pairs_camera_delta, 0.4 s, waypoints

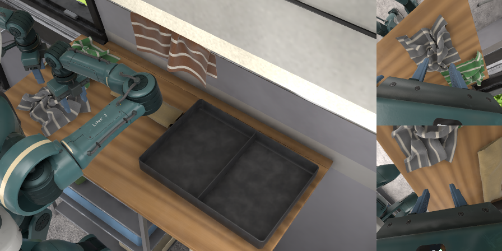R -341 -68 1556, 4 59 81, 74 -56 37, 50. L -465 -166 1623, 4 58 81, -14 -80 58, 50. Base. Camera 1290, 0 -63 -78

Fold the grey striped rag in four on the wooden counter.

R: position x=+0 y=+0 z=+0 | L: position x=+6 y=+4 z=-3 | base forward=+0 left=+8 turn_left=+0.0
